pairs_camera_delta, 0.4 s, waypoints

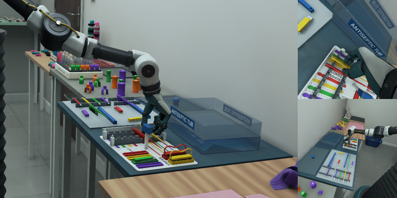R 1 107 1679, -37 93 8, 82 28 49, 19, tips 15 30 124, 24 64 126, 6 64 125, -10 40 66, -22 40 60. Base. Camera 542, 6 -97 -24

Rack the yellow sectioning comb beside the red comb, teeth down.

position x=+1 y=+2 z=+1 grip=-1 thumb thumb_x=+0 thumb_y=+0 thumb_z=+0 index index_x=-1 index_y=+0 index_z=+0 middle middle_x=+0 middle_y=-1 middle_z=+0 ring ring_x=+0 ring_y=+0 ring_z=+0 little little_x=+0 little_y=+0 little_z=+0 | base forward=+0 left=+0 turn_left=+0.0
